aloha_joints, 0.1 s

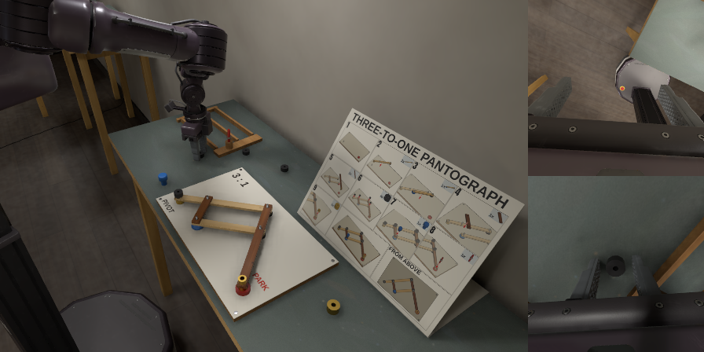R joints 70 26 -104 77 -63 -13 31, 477 -124 17, 0 0 -100, 94 34 0, 40. L joints -29 130 34 116 -72 29 143, 429 293 354, 0 0 -100, 0 -100 0, 110. Torso joints 889. Base. Camera -227 -935 704, 63 50 -60, 61 -79 -1
[-0.509, 2.262, 0.601, 2.031, -1.259, 0.510, 2.489, 1.00, 1.214, 0.452, -1.812, 1.346, -1.106, -0.227, 0.532, 0.36, 0.889, 0.000, 0.000, 0.000]

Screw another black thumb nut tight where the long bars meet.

[-0.509, 2.262, 0.601, 2.030, -1.259, 0.510, 2.488, 1.00, 1.216, 0.447, -1.814, 1.346, -1.110, -0.233, 0.538, 0.00, 0.889, 0.000, 0.000, 0.000]
